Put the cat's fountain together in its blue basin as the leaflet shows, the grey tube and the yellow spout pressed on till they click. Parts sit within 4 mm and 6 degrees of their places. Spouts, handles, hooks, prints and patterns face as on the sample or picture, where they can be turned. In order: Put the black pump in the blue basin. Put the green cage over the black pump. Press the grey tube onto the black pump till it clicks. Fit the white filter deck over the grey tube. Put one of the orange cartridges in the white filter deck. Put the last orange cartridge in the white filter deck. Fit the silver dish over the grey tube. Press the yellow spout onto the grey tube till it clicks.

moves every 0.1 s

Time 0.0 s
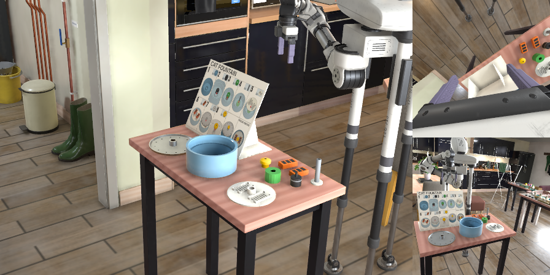C524 R578660786500600500519500402110e614636860

hold
R500498500
R500492500e500492500
R500484500e500483500
R500477500e500477500
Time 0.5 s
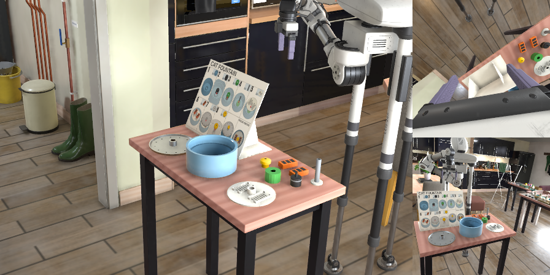C524 R578655786500600500519500402110e614632860

R500473500e499476499
R500474500e499477499
R500477500e500478499
R500480500e500480500
R500480500e500480500
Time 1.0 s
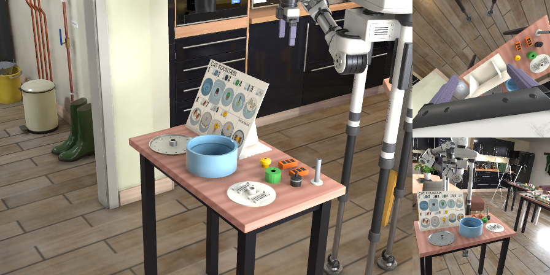C524 R578642786500600500519500402110e614620860

R500481500e500480500
R500483500e500481501
R500488500e501483502
hold
R500499500
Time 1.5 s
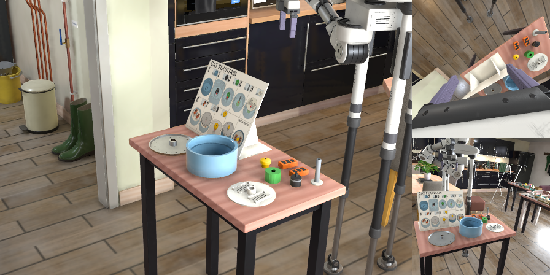C524 R578636786500600500519500402110e614611860

hold
hold
hold
hold
Re491507500
Re485512500
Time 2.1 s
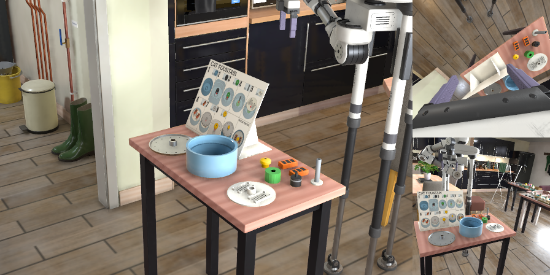C524 R578636786500600500519500402110e613613860

hold
hold
hold
hold
B502497502
B507492505
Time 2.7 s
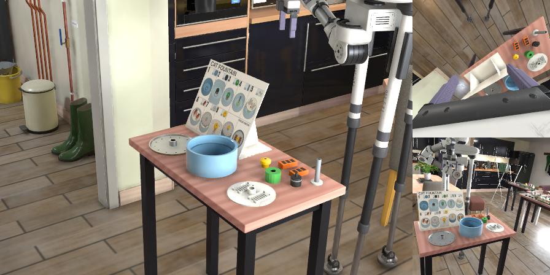C524 R578636786500600500520500402110e610615861

B513485510
B518479514
B522473518
B526469520
B530465523
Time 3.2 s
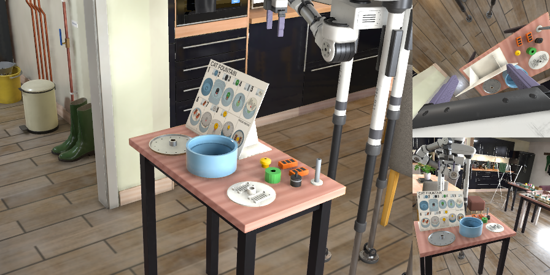C524 R565636789500600500526500403110e595615865

B533462525
B534460527
B535459527
B535460527
B534461526
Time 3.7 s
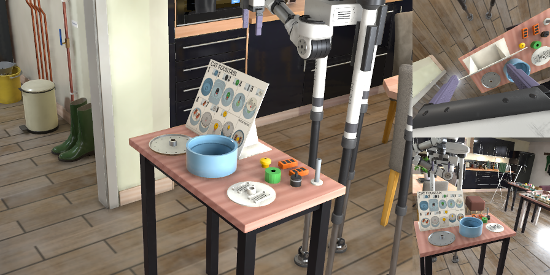C524 R543636793500600500535500406110e566615872

B532463525
B529466523
B525471520
B520476516
B516481513
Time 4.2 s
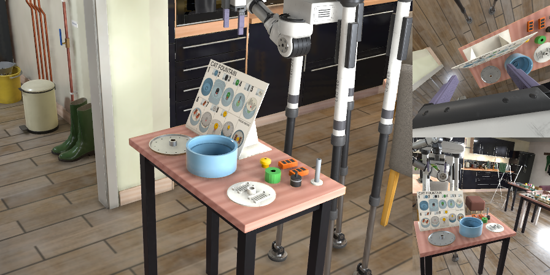C524 R527636794500600500542500409110e542615874

B511487509
B506493504
hold
hold
hold
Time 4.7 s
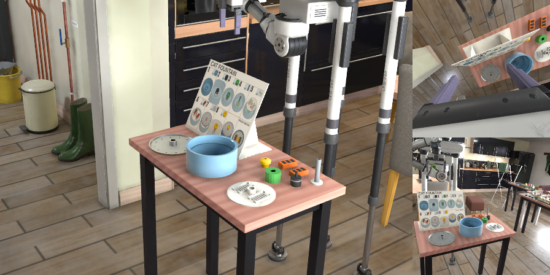C524 R524636795500600500543500410110e537615875

hold
R500502498500500500460
R505508490500500500460
R510516480500499500460
R514524469e487491484
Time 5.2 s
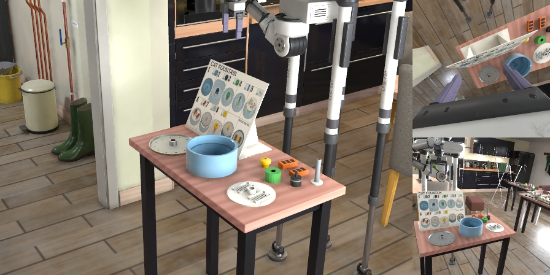C524 R527641789500600500544500410087e535614873

R516529462500498500460e484486478
R518531459e479486472
R519531459499498500500e467498465
R519532459e458510458
R518532458499498500500e458513451
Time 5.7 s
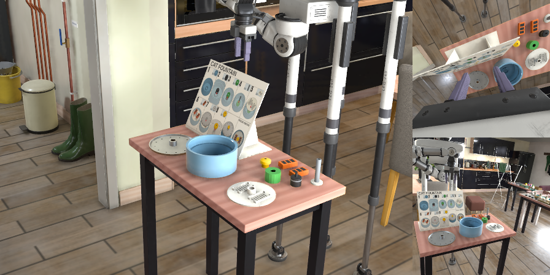C524 R536657767500600500546500411054e520611856

R519531458e460515446
R520531459499498500500e463519442
R520531459e469518441
R519531459499498500500e480509443
R519531459e484512442
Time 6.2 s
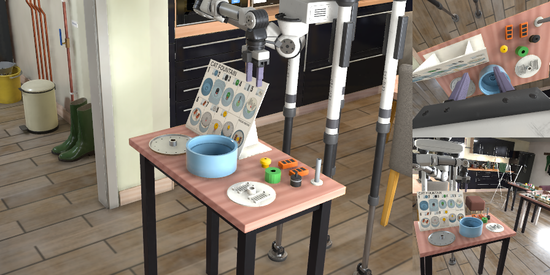C524 R546674745500600500549500413054e503618826

R520531459499498500500e486519440
R521531460e492517441
R521531460499499500500
R522531460499498500500
R522531460
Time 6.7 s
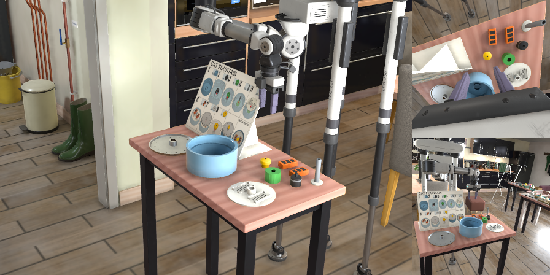C524 R558691723500600500552500415054e499625795

R522531460499498500500
R522531460
R522531460499499500500
R522531460499498500500
R522531460
